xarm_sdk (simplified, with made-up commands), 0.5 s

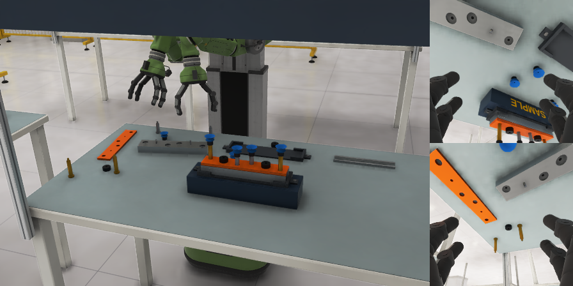R 488 -176 182, 45 -16 -88, 33 94 0, 106, tips 18 -61 147, 18 61 147, -18 61 147, -18 -60 147. L 520 38 175, 26 16 -95, -51 86 0, 105, tips 18 61 147, 18 -61 147, -18 -61 147, -18 61 147. Base. Camera 1881 585 726, -85 -30 -42, -32 95 -3
right.set_servo_cartesian([487.7, -175.7, 182.4, 179.9, 28.7, 160.5])
right.set_gripper_position(711)
right.move_thumb(18.4, -61.0, 146.9)
right.move_index(18.4, 60.5, 147.0)
right.move_middle(-18.4, 60.5, 147.0)
right.move_ring(-18.4, -60.5, 147.0)
left.set_servo_cartesian([519.8, 38.1, 175.0, 179.7, 17.9, -149.5])
left.set_gripper_position(710)
left.move_thumb(18.4, 60.7, 146.9)
left.move_index(18.4, -60.6, 146.9)
left.move_middle(-18.4, -60.6, 146.9)
left.move_ring(-18.4, 60.6, 146.9)
base.move(0.0, 0.0, 0.0)

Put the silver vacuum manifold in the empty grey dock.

right.set_servo_cartesian([529.6, -239.6, 161.2, 180.0, 25.9, 175.2])
right.set_gripper_position(498)
right.move_thumb(18.4, -48.0, 147.0)
right.move_index(18.4, 39.5, 147.0)
right.move_middle(-18.4, 39.5, 147.0)
right.move_ring(-18.4, -39.5, 147.0)
left.set_servo_cartesian([516.5, 6.3, 146.3, 179.7, 12.4, -183.0])
left.set_gripper_position(512)
left.move_thumb(18.4, 47.9, 147.0)
left.move_index(18.4, -43.3, 146.9)
left.move_middle(-18.4, -43.3, 146.9)
left.move_ring(-18.4, 43.3, 146.9)
